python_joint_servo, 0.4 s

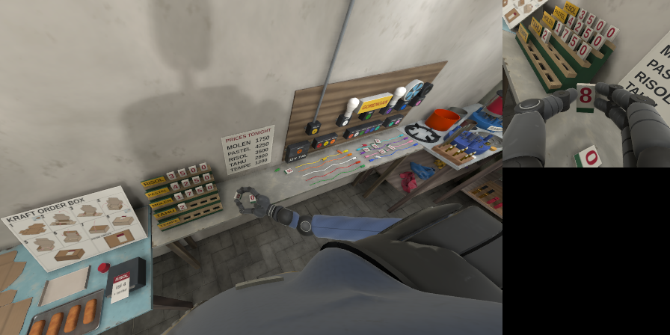R joints -1 55 -54 119 20 -4 93, 589 -143 106, 78 60 -18, 60 -63 49, 28, tips 0 -26 176, 15 24 178, -15 25 178. Torso joints 851. Base. Head -21 49. Camera 126 -36 884, 62 -23 -75, -36 -93 0
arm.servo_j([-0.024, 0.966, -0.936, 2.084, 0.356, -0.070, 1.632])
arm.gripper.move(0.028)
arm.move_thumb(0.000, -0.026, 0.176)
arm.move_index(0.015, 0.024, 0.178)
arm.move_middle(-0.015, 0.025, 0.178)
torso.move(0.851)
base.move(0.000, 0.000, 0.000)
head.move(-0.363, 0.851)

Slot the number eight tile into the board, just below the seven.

arm.servo_j([0.043, 0.714, -1.183, 2.048, 0.796, -0.132, 1.589])
arm.gripper.move(0.013)
arm.move_thumb(0.000, -0.012, 0.171)
arm.move_index(0.015, 0.013, 0.174)
arm.move_middle(-0.015, 0.014, 0.174)
